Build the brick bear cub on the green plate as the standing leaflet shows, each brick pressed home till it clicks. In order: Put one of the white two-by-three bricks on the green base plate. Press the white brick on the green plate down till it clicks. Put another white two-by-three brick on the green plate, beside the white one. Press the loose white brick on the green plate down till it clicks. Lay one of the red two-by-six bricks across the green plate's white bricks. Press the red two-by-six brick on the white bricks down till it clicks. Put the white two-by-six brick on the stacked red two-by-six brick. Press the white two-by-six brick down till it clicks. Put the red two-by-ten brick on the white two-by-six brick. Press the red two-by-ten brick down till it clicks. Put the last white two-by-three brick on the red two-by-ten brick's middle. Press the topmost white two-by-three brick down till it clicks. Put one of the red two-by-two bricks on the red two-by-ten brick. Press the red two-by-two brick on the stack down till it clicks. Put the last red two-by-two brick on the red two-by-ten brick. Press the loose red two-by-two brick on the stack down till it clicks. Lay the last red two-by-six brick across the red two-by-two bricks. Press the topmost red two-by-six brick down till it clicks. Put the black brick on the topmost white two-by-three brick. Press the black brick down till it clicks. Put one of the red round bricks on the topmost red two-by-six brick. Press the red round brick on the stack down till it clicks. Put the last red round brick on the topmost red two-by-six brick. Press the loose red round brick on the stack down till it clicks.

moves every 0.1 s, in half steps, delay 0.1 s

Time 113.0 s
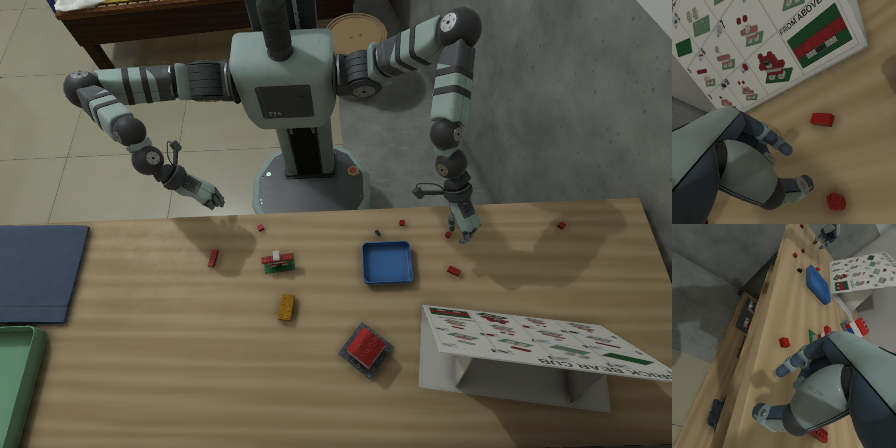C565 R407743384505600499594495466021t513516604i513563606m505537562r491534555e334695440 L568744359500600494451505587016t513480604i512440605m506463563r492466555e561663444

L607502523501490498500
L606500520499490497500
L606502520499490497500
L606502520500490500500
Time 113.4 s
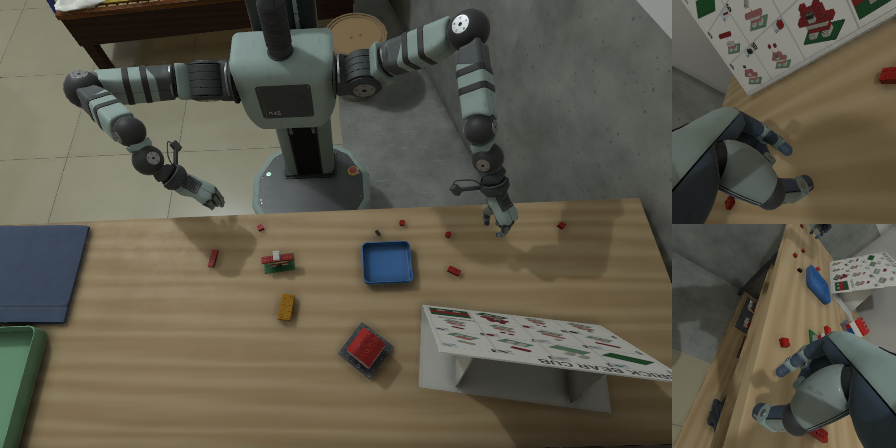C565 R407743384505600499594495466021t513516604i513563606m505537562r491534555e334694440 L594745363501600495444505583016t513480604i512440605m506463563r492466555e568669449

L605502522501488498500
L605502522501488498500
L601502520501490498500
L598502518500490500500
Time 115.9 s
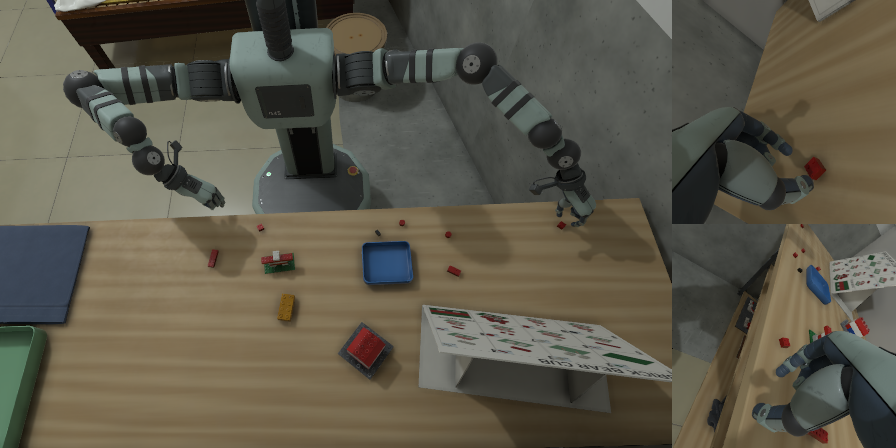C565 R407743384505600499594495466021t513516604i513563606m505537562r491534555e334694440 L639752371503600496430505572016t513480604i512440605m506463563r492466555e573684440

L500520500
L499516502
L497510501
hold
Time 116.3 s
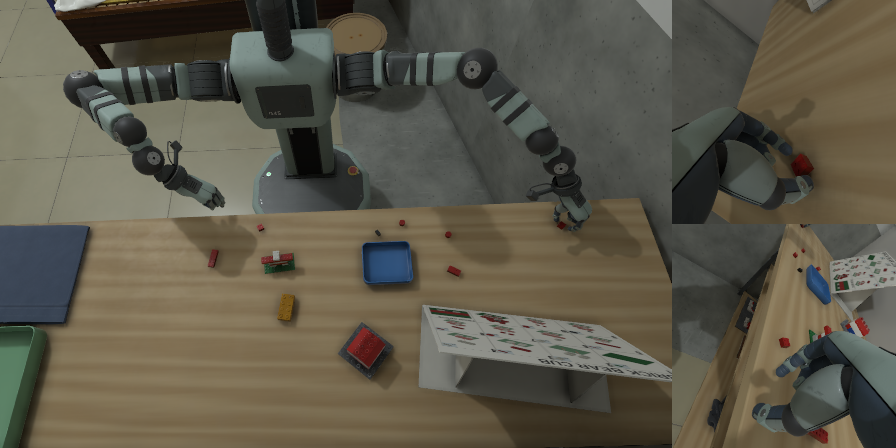C565 R407743384505600499594495466021t513516604i513563606m505537562r491534555e334694440 L639757370504600496430505571016t513480604i512440605m506463563r492466555e574687439

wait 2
Lt500499500i500501500
L498498504t500496500i500504500
Lt501493500i501508500
Lt501495500i501506500
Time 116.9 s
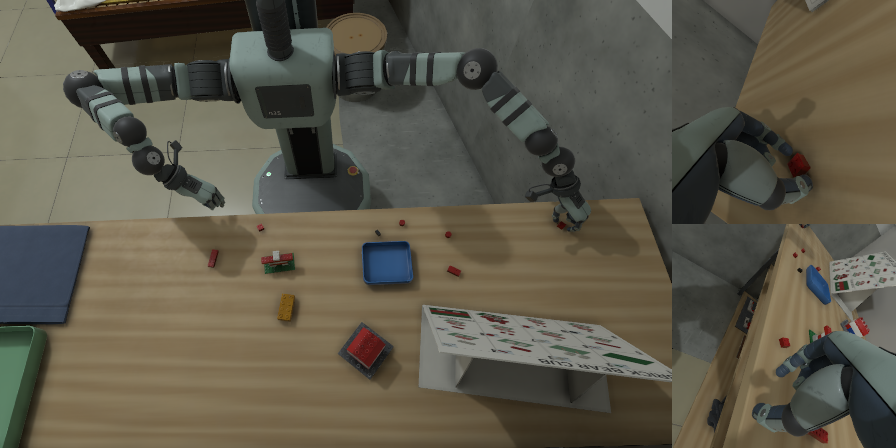C565 R407743384505600499594495466021t513516604i513563606m505537562r491534555e334694440 L638757370504600496430505571014t512479604i512441605m506463563r492466555e574687439

Lt501496499i501504499m500500498r500500499
Lt500496499i500504499m500500497r500500497
Lt500496499i500504499
L499494502m500500497
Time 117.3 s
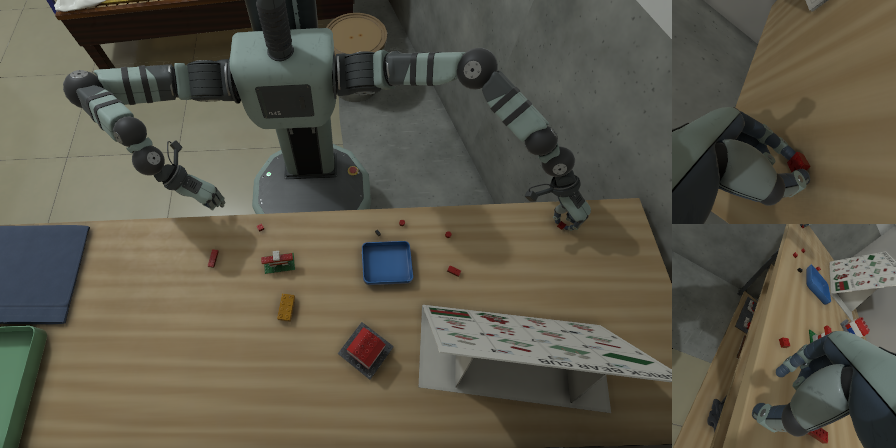C565 R407743384505600499594495466021t513516604i513563606m505537562r491534555e334694440 L639757370504600496430505571006t513474604i513448605m506463561r492466554e574687439

L497478501m500500497r500500498
L491464500t500496499r500500498
L459460498500504500500m500500497r500500498e494472522
L425468495500508500500r500499498
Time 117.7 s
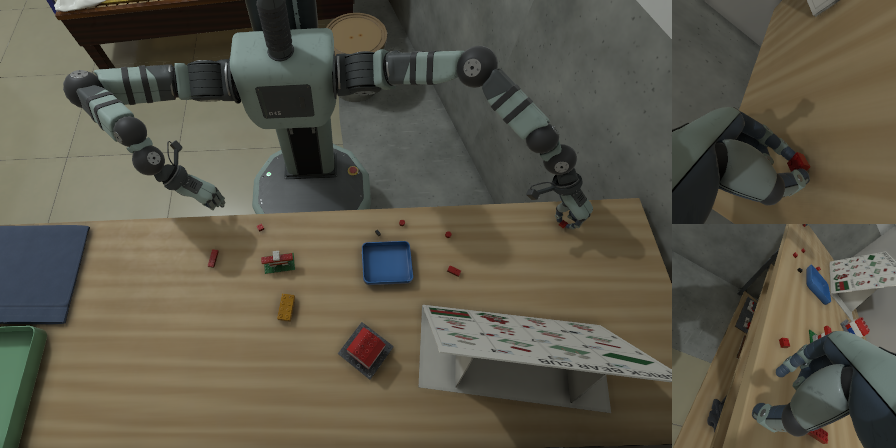C565 R407743384505600499594495466021t513516604i513563606m505537562r491534555e334695440 L637753370504600496430505572005t513473604i513448605m506463558r492466551e573683441

L404476491500510500500
L396484490500510500500
L392490488500510500500
L392492485502510501500
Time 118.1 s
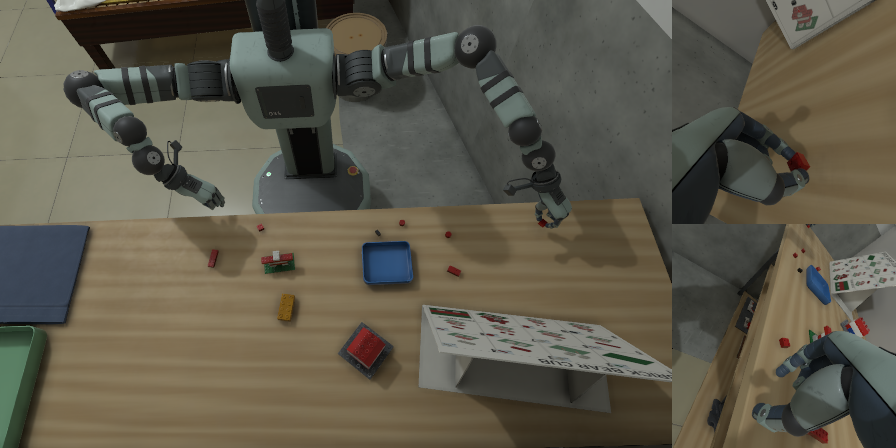C565 R407743384505600499594495466021t513516604i513563606m505537562r491534555e334695440 L620749368504600496435506576005t513473604i513448605m506463556r492465550e571676447

L393494486502510501500
L392494488500510500500
L391492487500510500500e484478497
L391492487500510500500e481478489
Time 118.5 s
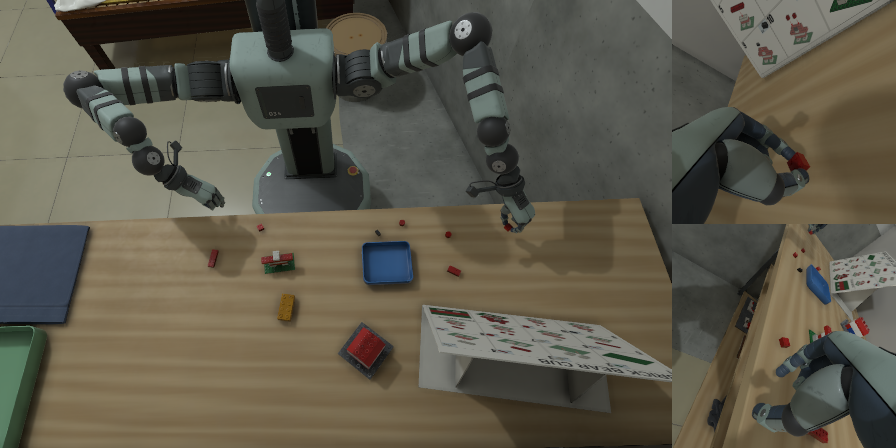C565 R407743384505600499594495466021t513516604i513563606m505537562r491534555e334695440 L597747364503600496441505581005t513473604i513448605m506463556r492465550e567669448

L393492486499510502500
L393494486499512502500
L393494486500512500500
L392492485500510500500
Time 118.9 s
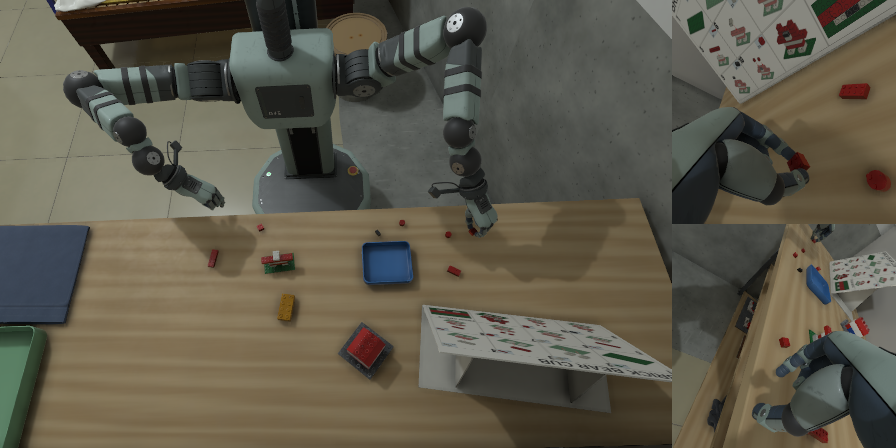C565 R407743384505600499594495466021t513516604i513563606m505537562r491534555e334695440 L571746361503600495448506585005t513473604i513448605m506463556r492465550e560663444

L391492487502510501500
L392494488502512501500
L391494487499512502500
L391492487499510502500e449482462
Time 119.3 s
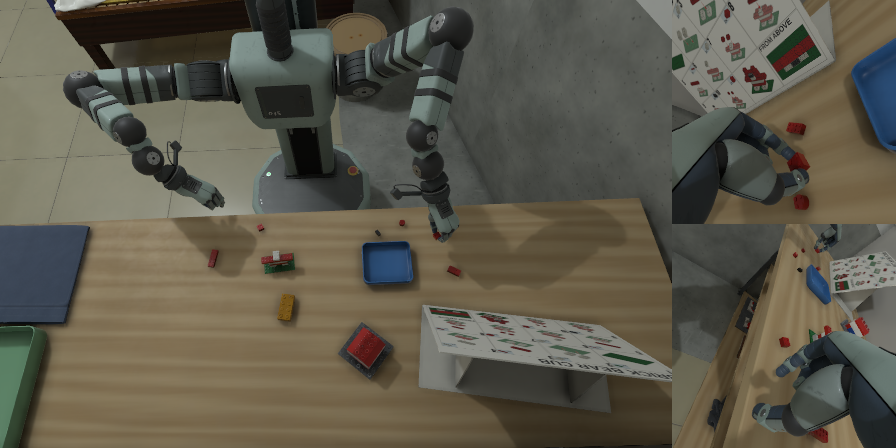C565 R407743384505600499594495466021t513516604i513563606m505537562r491534555e334695440 L551744358503600496454505589005t513473604i513448605m506463556r492465550e552658438

L393492486499510502500
L393494486499512502500
L392494488500512500500
L392492488500510500500
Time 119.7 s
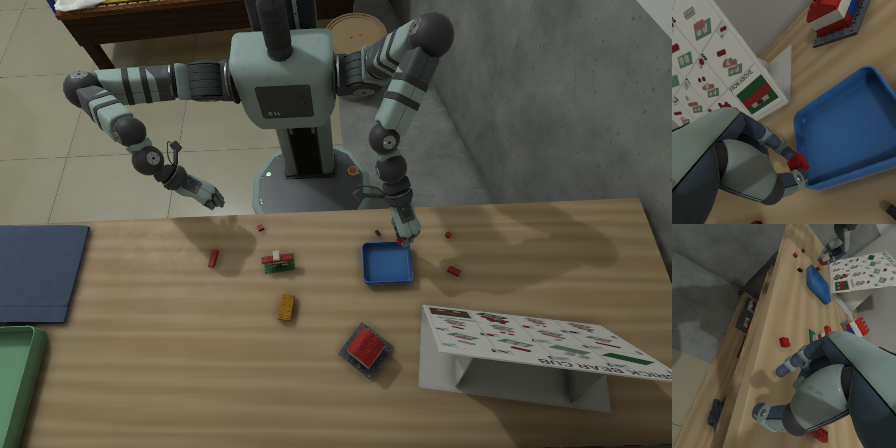C565 R407743384505600499594495466021t513516604i513563606m505537562r491534555e334695440 L525743355502600495462505592005t513473604i513448605m506463556r492465550e536653428

L392492488499510502500
L392492488499512502500
L392492488500512500500
L393492486500510500500
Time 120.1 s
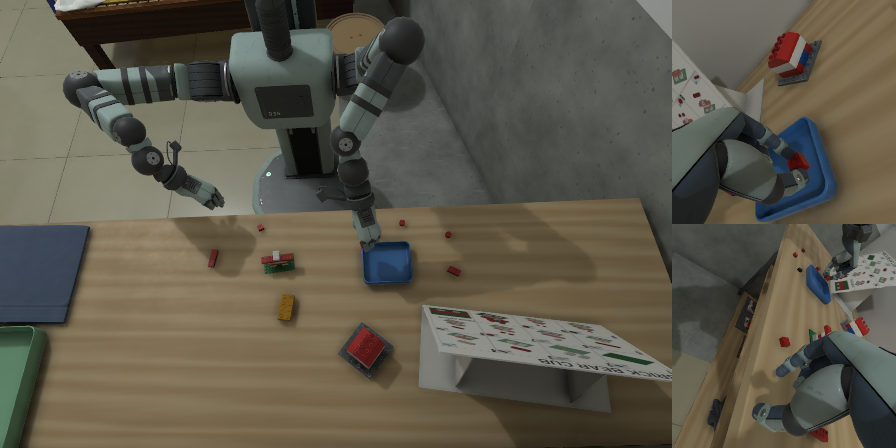C565 R407743384505600499594495466021t513516604i513563606m505537562r491534555e334695440 L505741352502600495469505595005t513473604i513448605m506463556r492465550e525652424

L395494487501510503500
L396494490501510503500
L396492490499510502500
L401494490500510500500
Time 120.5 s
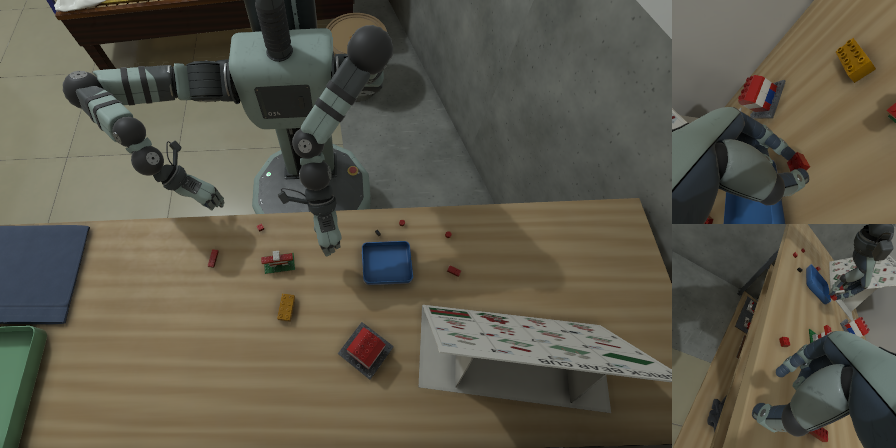C565 R407744384505600499594495466021t513516604i513563606m505537562r491534555e334695440 L482740349501600495476505597005t513473604i513448605m506463556r492465550e509653420

L411496490500510500500
L426500493499510502500
L447508494499510502500e470520483
L466514497500510500500e481518484
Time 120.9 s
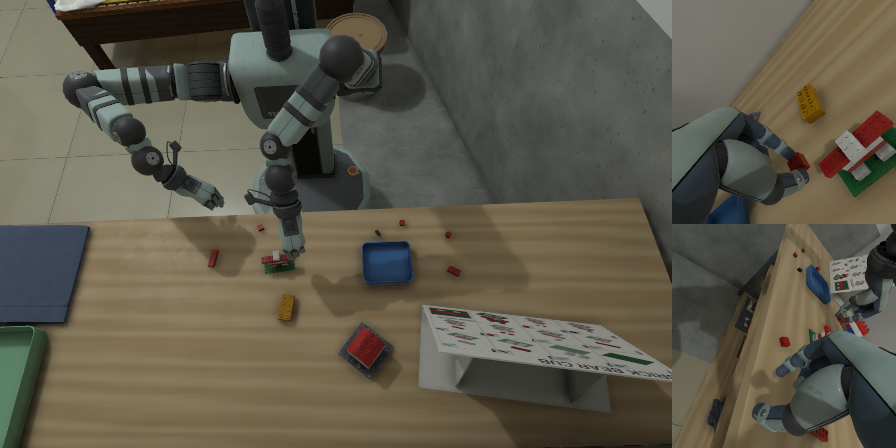C565 R407744384505600499594495466021t513516604i513563606m505537562r491534555e334694440 L462739346501600495483505598005t513473604i513448605m506463556r492465550e496656417

L485510499e490512489
hold
L502498501497500501500
hold
